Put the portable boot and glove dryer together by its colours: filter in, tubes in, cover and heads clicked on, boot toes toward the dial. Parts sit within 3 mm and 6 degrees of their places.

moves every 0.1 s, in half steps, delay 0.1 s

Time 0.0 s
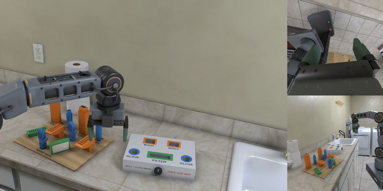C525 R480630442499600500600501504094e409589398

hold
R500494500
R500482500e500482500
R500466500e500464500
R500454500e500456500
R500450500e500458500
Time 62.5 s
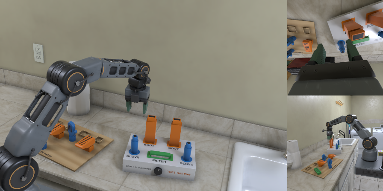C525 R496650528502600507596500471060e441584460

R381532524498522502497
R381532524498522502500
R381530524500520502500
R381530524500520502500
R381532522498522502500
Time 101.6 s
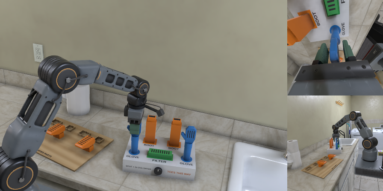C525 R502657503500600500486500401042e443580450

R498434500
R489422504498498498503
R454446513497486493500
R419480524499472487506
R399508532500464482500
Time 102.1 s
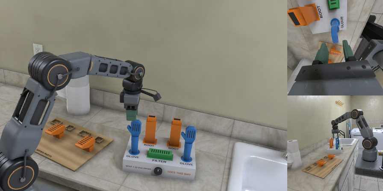C525 R493645506505600500496500400048e434575446

R395522531502464480500
R395530531504464482500
R393532533504462482505
R393534535504462482500
R393532535506464483503
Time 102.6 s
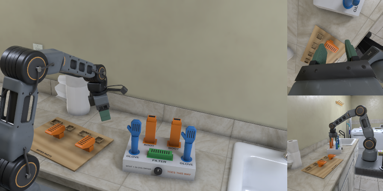C525 R464652515523597507531500405053e420571440

R395532535507464485500
R393532535509464486503
R393532535511464486500
R393532535511462486503
R392534537513462486500
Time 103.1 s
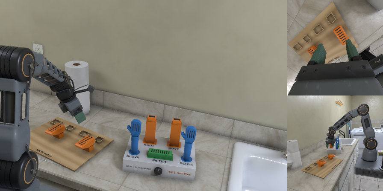C525 R434661524532591525562500421062e413570440

R392536537513464488500
R398538538512466490500
R410542540512468490504
R429550544512472492500
R448554544511478496500
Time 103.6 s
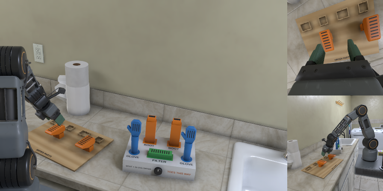C525 R409672535531584545583500444066e406574451

R474546535507488497500
R495532523502496498500
R505518513
R507510508
hold
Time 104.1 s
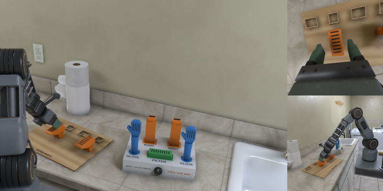C525 R406680541529582549586500449066e404578459

R502502502
hold
hold
hold
R505510505
R510520512
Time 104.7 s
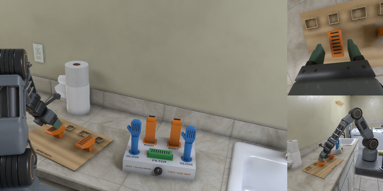C525 R406681541529582549586500449066e404578460

R514530519
R516536522
R513540523
R513540523
R512532519
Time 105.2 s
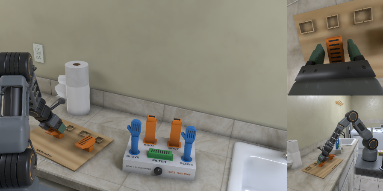C525 R410691547529582549586500449066e404585469

R507522514
R505512507
hold
hold
R500498500500500500465
hold
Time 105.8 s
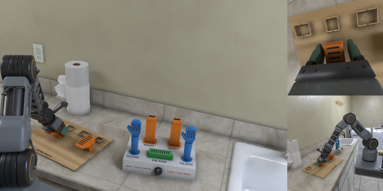C525 R411694549529582549586500449066e404587472

hold
hold
hold
hold
hold
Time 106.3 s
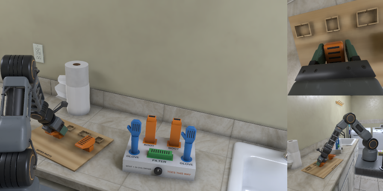C525 R411694549529582549586500449046e404587472

hold
hold
hold
R500480500
R500458500
R502432498
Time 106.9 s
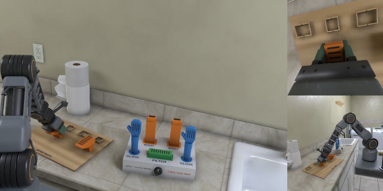C525 R411691549529582549586500449043e405585470

R506412499
R517400497
R528398496500498500500
R544404493500496500500
R564414489500494500500
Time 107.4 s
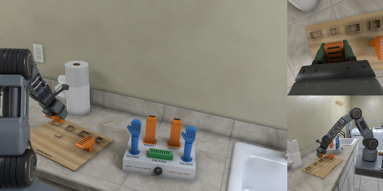C525 R417664548528582550587501450043e409575454

R585432485500494498500
R600450482500492498500
R610468482498490500500
R615480479498490500500
R617484480500490498500
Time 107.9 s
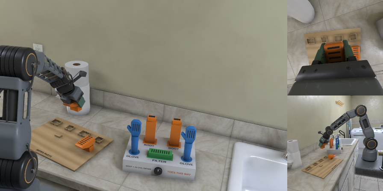C525 R441652544524582551590501456043e417571444

R617484480500490498500
R617486480498490498500
R615488479498490500500
R615486479500490500500
R615486479500490498500
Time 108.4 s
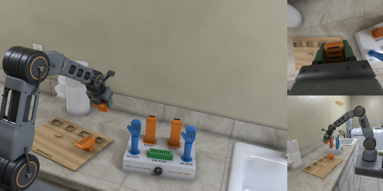C525 R473648538519582553594501465043e426573445

R617486480500490498500
R615484479500490500500
R615484477500492500500
R615486477500492498500
R617486480500490498500
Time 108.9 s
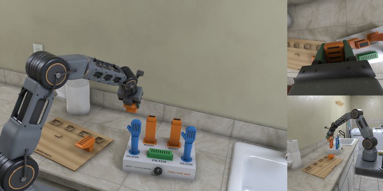C525 R505644532515582555596501473043e441579449

R617486480500490498500
R613488479500492500500
R608490480500492500500
R602496483500492498500
R591502486500494498500
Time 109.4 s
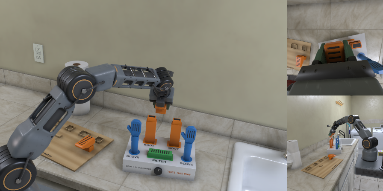C525 R538641526509582556599501483043e462595453

R563508491500496498500
R534514495
R513512497
R504508499500500500500
hold
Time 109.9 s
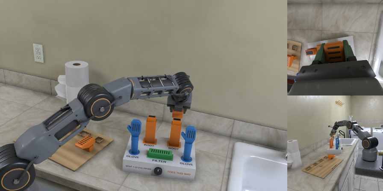C525 R547644524508582557599500485043e470604454

R500502502
hold
hold
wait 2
R500502500
R500504500
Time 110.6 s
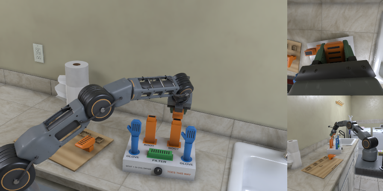C525 R547644525508582557599500485043e470605454

R500506502500498500500
R500506502
R500508502
R500508500502500500500
R500508500
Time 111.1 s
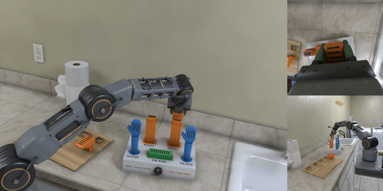C525 R547647525508582557599500486043e470605454

R500508500
R500508500
R500508500
R500508500
R500508500
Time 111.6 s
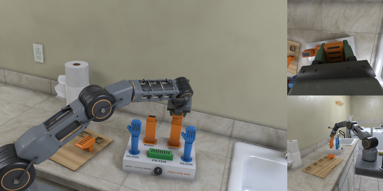C525 R547649525508581558599500486043e470605454

R500508500
R500510500
R500514500
R500516500
R500520500498500502500
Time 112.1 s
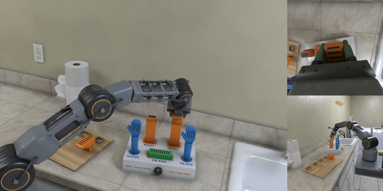C525 R547649525508581558599500486043e470605454

R500522500
R500520502
hold
hold
R500516500
R500524500
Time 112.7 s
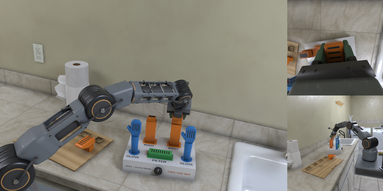C525 R547651525508581558599500486043e470605454

R500530500
R500536500
R500542500
R500546500
R500548502
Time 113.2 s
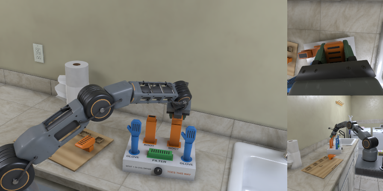C525 R547652525509581558599499486044e470605454

hold
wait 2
R502530502
R502520502
R502510502
R500502500498500502517
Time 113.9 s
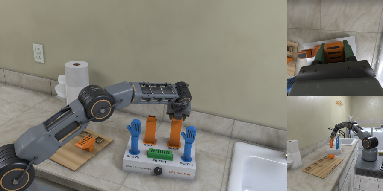C525 R547652525508581558599500486043e470605454

hold
R498500500
hold
R500500500
hold
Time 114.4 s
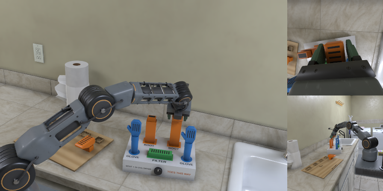C525 R547652525508582557599501486060e470605454

R500498498
R498480489
R496460479
R491436465
R480422459498502500500
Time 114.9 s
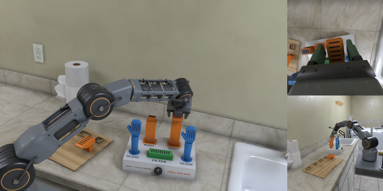C525 R546644520508582557599501486060e468600452

R449430461492506500500
R414452470487508501500
R390484487483510503500
R381512502481514504503
R378530509480514506500
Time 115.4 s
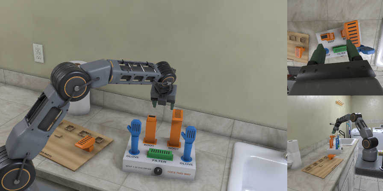C525 R520636515511589544597500475060e448581445

R377536511482514506500
R377536511482514506500
R379536513480514506500
R379536513480514506500
R379536513482514508500
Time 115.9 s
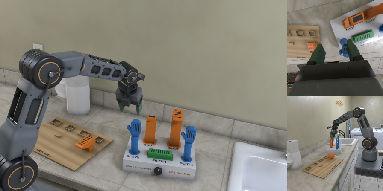C525 R490645518511595528593500464063e430573443

R379536511484514509500
R381538512484512509503
R389548511484512509500
R401560512486512509500
R420574510488510508500
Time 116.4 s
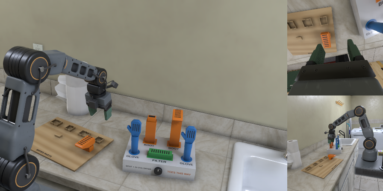C525 R459657521507599513588500453066e423572445

R439582510491506506500
R460586508495504505500
R476584505
R489564502500502502500
R496542501
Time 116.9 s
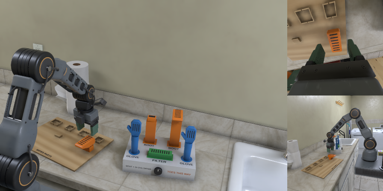C525 R449679522504600507586500449066e424577456

R500524502
R500514502
R500506500
hold
hold
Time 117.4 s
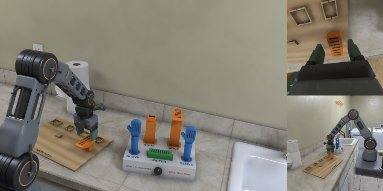C525 R449682522504600508586501449066e425578458

hold
R500502500
hold
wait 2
R500512500
R502528500
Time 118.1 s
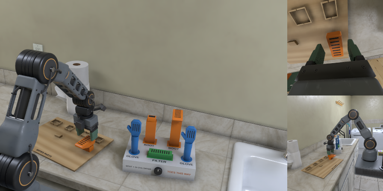C525 R449684522504600508586501449066e425578458

R502542502
R501546504
R501542504
R502532502
R502518500
